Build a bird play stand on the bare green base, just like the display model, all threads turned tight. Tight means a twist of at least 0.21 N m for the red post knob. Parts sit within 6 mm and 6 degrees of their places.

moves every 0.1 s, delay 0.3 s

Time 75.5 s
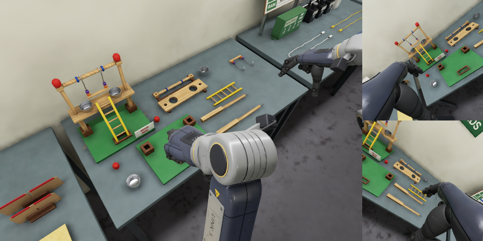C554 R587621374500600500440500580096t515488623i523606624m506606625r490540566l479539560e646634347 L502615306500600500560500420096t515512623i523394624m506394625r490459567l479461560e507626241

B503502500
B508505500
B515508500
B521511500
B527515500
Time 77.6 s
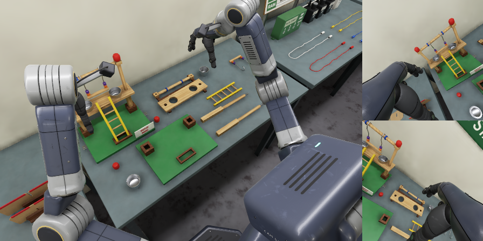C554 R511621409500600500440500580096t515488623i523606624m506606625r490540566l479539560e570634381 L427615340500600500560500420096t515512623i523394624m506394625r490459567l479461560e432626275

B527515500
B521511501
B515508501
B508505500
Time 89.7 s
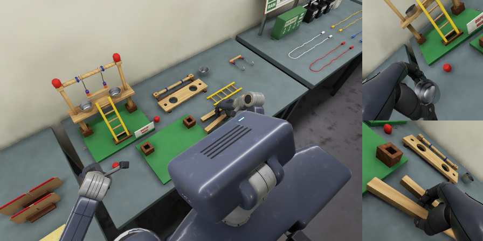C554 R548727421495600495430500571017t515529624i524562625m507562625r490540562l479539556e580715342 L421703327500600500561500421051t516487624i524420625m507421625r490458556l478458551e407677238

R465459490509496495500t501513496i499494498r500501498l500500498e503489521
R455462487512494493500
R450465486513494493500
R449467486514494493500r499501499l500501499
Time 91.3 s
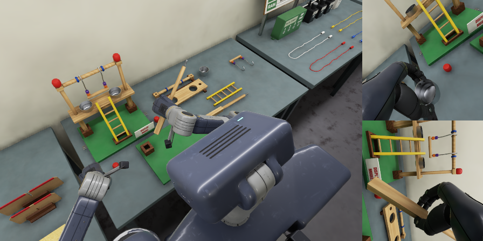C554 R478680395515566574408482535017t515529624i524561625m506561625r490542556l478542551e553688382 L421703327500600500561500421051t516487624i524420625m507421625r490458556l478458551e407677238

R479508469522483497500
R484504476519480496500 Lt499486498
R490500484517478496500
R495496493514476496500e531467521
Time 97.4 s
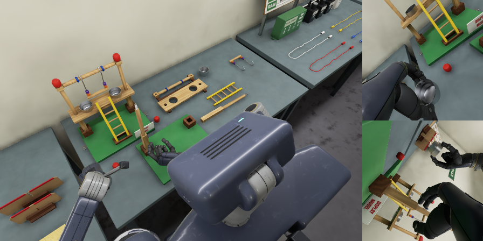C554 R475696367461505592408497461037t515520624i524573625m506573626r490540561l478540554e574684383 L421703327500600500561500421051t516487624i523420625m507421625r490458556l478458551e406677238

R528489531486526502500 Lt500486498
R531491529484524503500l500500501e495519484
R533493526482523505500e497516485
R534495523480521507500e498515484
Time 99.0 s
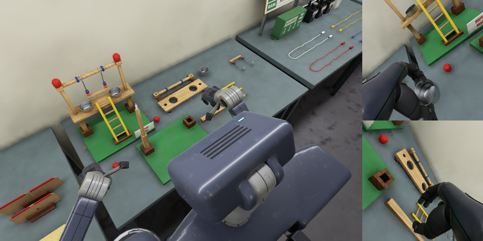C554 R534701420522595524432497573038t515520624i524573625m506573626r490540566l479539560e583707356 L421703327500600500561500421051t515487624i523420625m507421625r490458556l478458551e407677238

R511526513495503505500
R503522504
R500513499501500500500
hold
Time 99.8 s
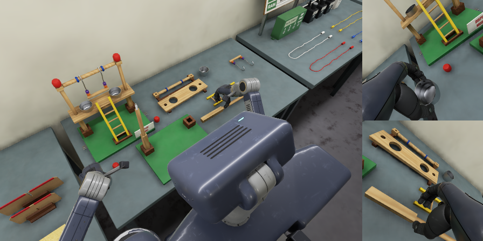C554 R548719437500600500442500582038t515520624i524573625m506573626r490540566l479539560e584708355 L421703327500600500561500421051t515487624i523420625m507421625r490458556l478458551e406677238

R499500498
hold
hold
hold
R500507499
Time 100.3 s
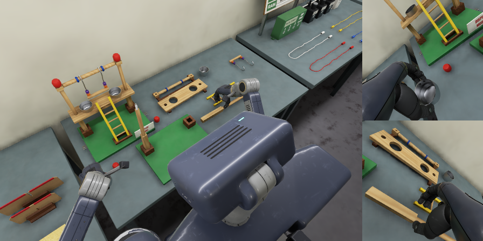C554 R547719437500600500442500582038t515520624i524573625m506573626r490540566l479539560e584708355 L421703327500600500561500421051t515487624i523420625m507421625r490458556l478458551e406677238

R500515499
R500521499
R500522499t500504500i500496500m500495500
R501519499i500495500
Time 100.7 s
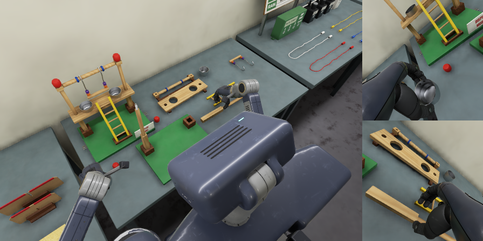C554 R547721437500600500442500582038t515520624i524573625m506573626r490540566l479539560e583709354 L421703327500600500561500421051t515487624i523420625m507421625r490458556l478458551e406677238

R500514499t500504500m500494500
R500507499t500504500i500495500m500494500
Ri500495500m500494500
Rt500503500i500495500m500494499
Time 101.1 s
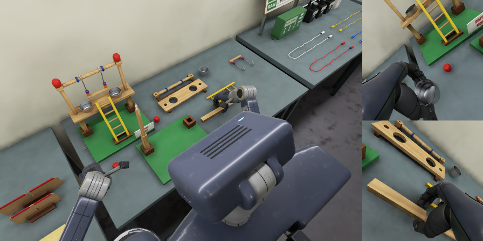C554 R547730437500600500442500582031t515523624i524569625m506569626r490540566l479539560e581712350 L421703327500600500561500421051t515487624i523420625m507421625r490458556l478458551e406677238

Rt500503500i500495500m500494499
Rt500504500i500495500m500495500
Rt500499500i500495500m501500500
Rt500502500i500499500m500499500
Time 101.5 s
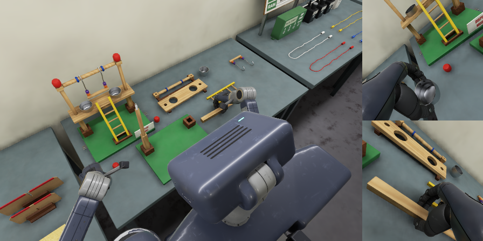C554 R547731437500600500442500582021t515527624i524563625m506562625r490540566l479539560e581712349 L421703327500600500561500421051t515487624i523420625m507421625r490458556l478458551e406677238

Rt501508498i499498499m500497498r500500499l500500499
R501498499t501514497i499496498m500494498r500500497l501500497
R500488499t501514496i499495498m500494497
R500476498t501514497i499493498m500493498r500500497l501501497e508492510
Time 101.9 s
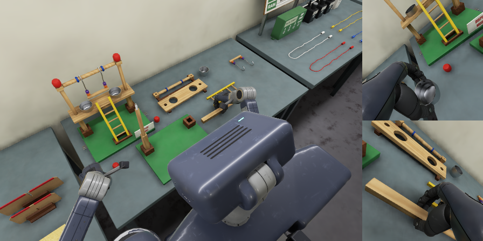C554 R547731437500600500442500582020t515526625i524561626m506561626r490540566l479539560e581712349 L421703327500600500561500421051t515487624i523420625m507421625r490458556l478458551e406677238

R499466493501500499500m499493497r500500497l501500497
R499462486503499497500t501513497r500500497
R497466469507498494500r500500497l500500498
R495474452511498490500
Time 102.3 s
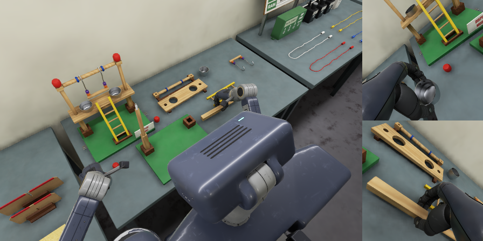C554 R547722436501600501442500582017t515528624i524561625m507561626r490540562l479540556e583710352 L421703327500600500561500421051t515487624i523420625m507421625r490458556l478458551e406677238

R492482445514497487500r500501497l500500498
R490486448516497485500
R490487462517498482500l500501498
R490487478519498480500r499501499
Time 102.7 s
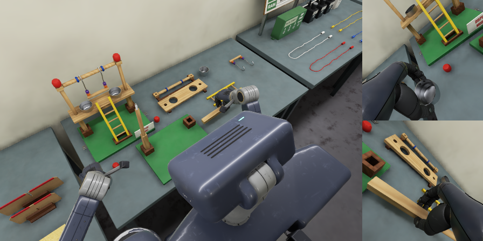C554 R546711422511598514440496580017t515528624i524561625m506560625r491540559l479540554e582713347 L421703327500600500561500421051t515487624i523420625m507421625r490458556l478458551e406677238

R490488492519498480500
R491489500519499480500
R492489507520500480500r500501499l500501499
R492488512520500480500
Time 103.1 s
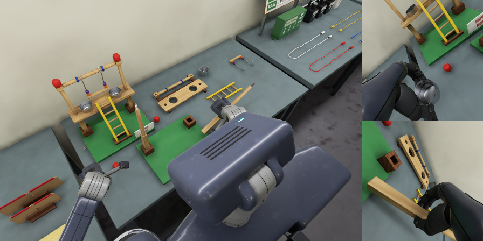C554 R542704409538582543435491575017t515528624i524561625m506560625r490541557l479541552e570721328 L421703327500600500561500421051t515487624i523420625m507421625r490458556l478458551e406677238

R490487514520500479500
R487487514519501479500
R481486512518501479500e511499514
R475484510517502479500e525496542
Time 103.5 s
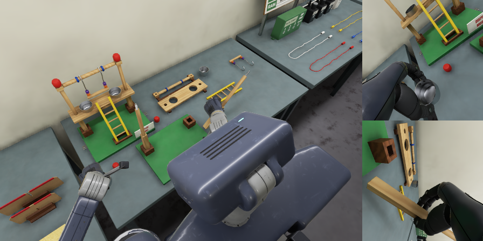C554 R539699414557555561432489573017t515528624i524561625m506560625r490542556l478542551e563722319 L421703327500600500561500421051t515487624i523420625m507421625r490458556l478458551e406677238

R471484504513503483500e523490564
R468483498508504488500e506485570
R466483494505505490500
R460483490502505492500
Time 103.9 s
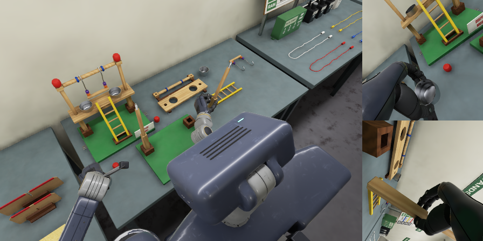C554 R529691419570518569431492572017t515528624i524561625m506560625r490542556l478542551e566722325 L421703327500600500561500421051t515487624i523420625m507421625r490458556l478458551e406677238

R456485486500506493500
R463494487500505495500
R474504490500503497500e472496504
R488513495e487506487
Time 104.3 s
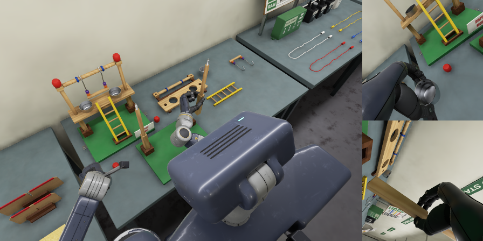C554 R513684416576503565435497576017t515528624i524561625m506560625r490542556l478542551e562715352 L421703327500600500561500421051t515487624i523420625m507421625r490458556l478458551e407677238

R498519497e499509485
R502514499e503506492
Re501502498
Rt500513496m500494498r500501500
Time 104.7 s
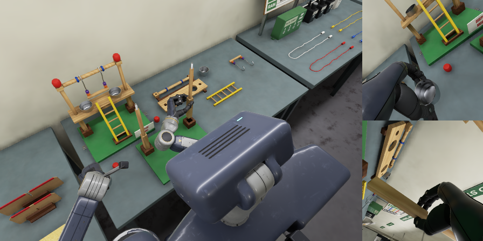C554 R504688412579500561439500579017t515528624i524561625m506560625r490542556l478542551e550713355 L421703327500600500561500421051t515487624i523420625m507421625r490458556l478458551e407677238

hold
hold
hold
R502499500
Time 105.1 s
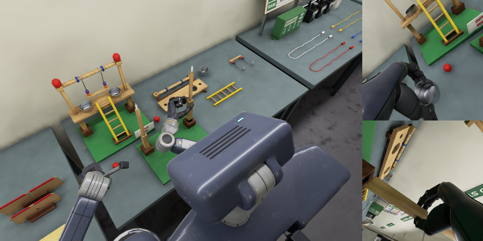C554 R503689412579500561439500579017t515528624i524561625m506561626r490543556l478542551e550713355 L421703327500600500561500421051t515487624i523420625m507421625r490458556l478458551e406677238

R503499500
hold
hold
hold
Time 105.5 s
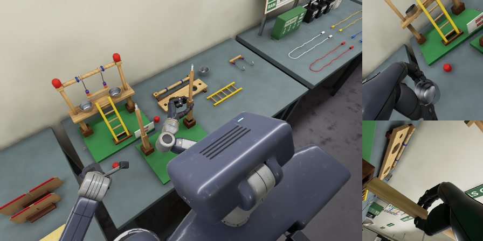C554 R504689412579500561439500579017t515528624i524561625m506561626r490543556l478542551e551714355 L421703327500600500561500421051t515487624i523420625m507421625r490458556l478458551e406677238

R501501499500500499500
R501502497501499498500
R500503497
R501504498501500499500
R501505499
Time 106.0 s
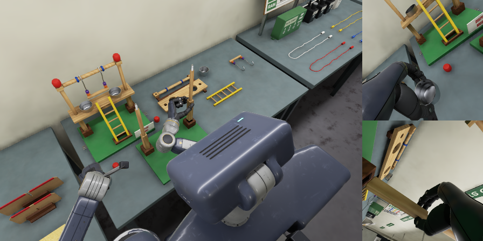C554 R504689412579499562438500579017t515528624i524561625m506561626r490543556l478542551e551714354 L421703327500600500561500421051t515487624i523420625m507421625r490458556l478458551e406677238

R501505500
R501505500
R501505499
R502505499
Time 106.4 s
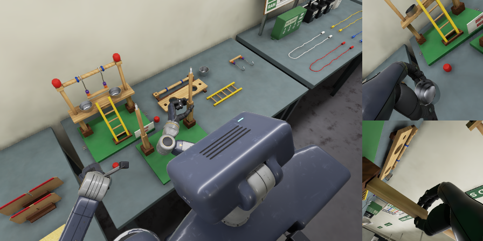C554 R504691411579497562438500579017t515528624i524561625m506561626r490543556l478542551e552714353 L421703327500600500561500421051t515487624i523420625m507421625r490458556l478458551e406677238

R502504500 Lt499486499m500506500
R501504500
R501505499
R501505499
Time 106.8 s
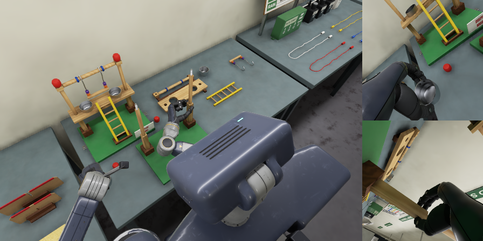C554 R504694411579497562438500579017t515528624i524561626m506561626r490543556l478542551e552715352 L421703327500600500561500421051t515487624i523420625m507421625r490458556l478458551e406677238

R502505500
R501505500 Lt502486498
R501505499
R501504499
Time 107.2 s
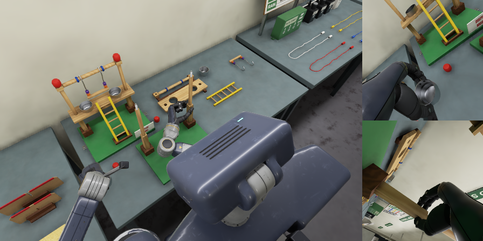C554 R504696411579497562438500579017t515528624i524561626m506561626r490543556l478542551e553716351 L421703327500600500561500421051t514487624i523421625m507421626r490458556l478458551e406677238

R501504500
R501505500
R501505499
R502504499
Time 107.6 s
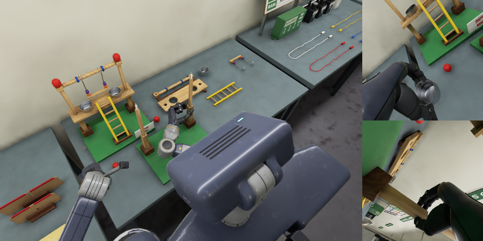C554 R504698411579497562438500579017t515528624i524561626m506561626r490543556l478542551e553716350 L421703327500600500561500421051t515487624i524420625m507421626r490458556l478458551e406677238

hold
hold
Rt501510497i499494498
R501500499501500500500t500504499i500498499m500498499
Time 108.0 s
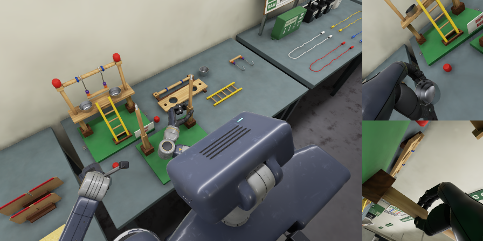C554 R504700411579497562438500579017t514528624i524561626m506561626r490543556l478542551e554716349 L421703327500600500561500421051t515487624i523420625m507421626r490458556l478458551e406677238

Rt500499500i500501500m500501500
R500500498499500500500t500498500i500502500m500502500
R492500492t500497500i500503500m500503500
R482500485t501500500i500501500m500501500
R474500482499499502500t500497500i500506500m500506500r500500501l500500501
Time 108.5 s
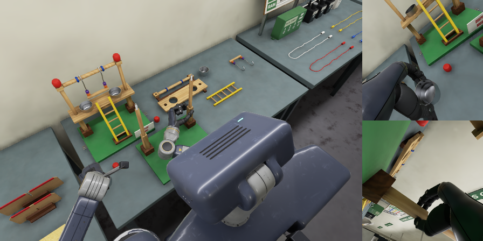C554 R504700411579496562438500579020t514527624i524562625m506562626r490543556l478542551e554717349 L421703327500600500561500421051t515487624i523420625m507421626r490458556l478458551e406677238

R471501484497497505500t500490500i500513500m500513500r500499502l500499504 Lt502486499m500507498
R478502499494493511500t500492500r500498506l501497504e488499497
R489503517490489517500r500499504l500499504
R500503531487486521500r500497504
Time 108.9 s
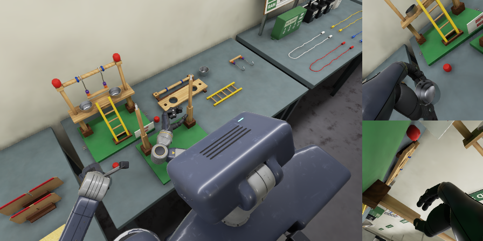C554 R495701405578499563437500578027t514524624i524566625m506566626r490543557l478542551e548715351 L421703327500600500561500421051t515487624i523420625m507421626r490458556l478458551e406677238

R506502538485486523500r500498503l500500502
R505500540484489523500r500499503
R501499538482493521500r500500502l500500502
R495495531479500518500l500500502
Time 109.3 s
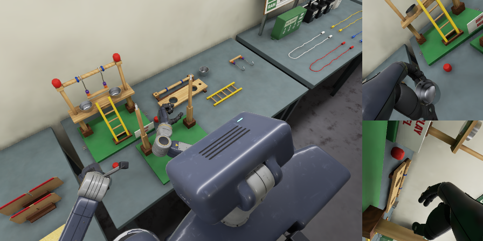C554 R490703414563529572426494567044t514517624i524576625m506576626r490540562l478540556e547715350 L421703327500600500561500421051t516488624i523421625m507421626r490458556l478458551e406677238

R488493522476506514500r500501502
R481494511474508513500
R478497501474509513500l501500501
R476499495475508513500
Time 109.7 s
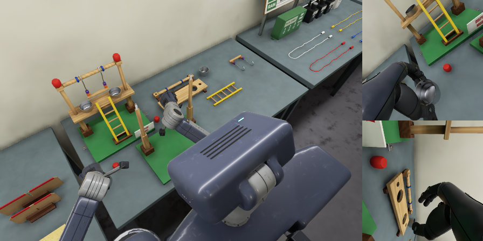C554 R486704429546569557426494567044t515517624i524577625m506577626r490540565l478540558e545709360 L421703327500600500561500421051t516488624i523421625m507421626r490458556l478458551e407677238

R476501492475508513500
R475504490475508514500
R475508489475508514500
R478514490478507513500
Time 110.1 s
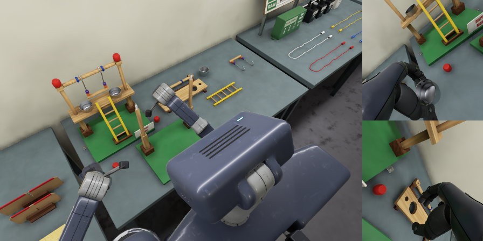C554 R477705427537590524434507575044t515517624i524577625m506577626r490540566l479540559e534701367 L421703327500600500561500421051t516488624i523421625m507421626r490458556l478458551e407677238

R482520492482506512500
R490523495489503507500
R498522498 Lt500485498m500506499
R501514499500500501500
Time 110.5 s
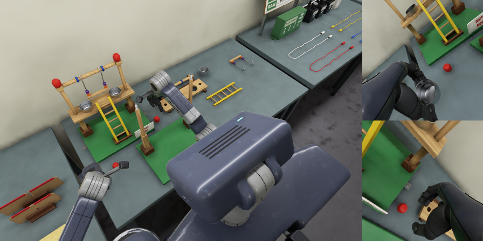C554 R465710422519597487440522577044t515517624i524577625m506577626r490540566l479540559e525694369 L421703327500600500561500421051t516488624i523421625m507421626r490458556l478458551e407677238

hold
hold
hold
hold
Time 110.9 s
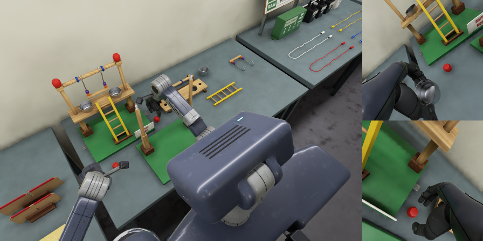C554 R463718420515597480440525577044t515517624i524577625m506577626r490540566l479540559e525696367 L421703327500600500561500421051t516487624i523421625m507421626r490458556l478458551e407677237

hold
R501507500
R501515499
R502521499
R501523500t500504500i500496500m500495499
R501519500t500505500i500495500m500494499
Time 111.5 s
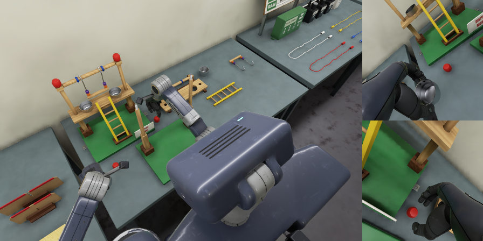C554 R463720421515597481440524577044t515517624i524577625m506577626r490540566l479540559e526698366 L421703327500600500561500421051t515487624i523421625m507421626r490458556l478458551e407677238

R501514499i500495500m500494500
R501507499t500504500i500495500m500495500
R501502499500501500500t500503500i500495500m500495500 Lt499486498
Rt500504500i500495500m500495500
